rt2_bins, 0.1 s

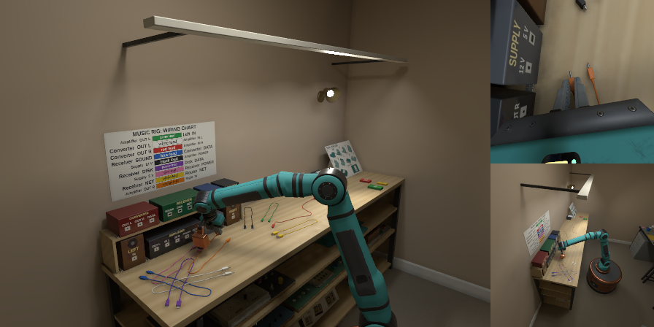R 805 58 53, 8 -50 -86, -99 -15 0, 10. Camera -100 1122 733, 55 -80 -24, -82 -57 -1

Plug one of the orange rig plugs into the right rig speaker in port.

0 125 143 142 135 129 119 255
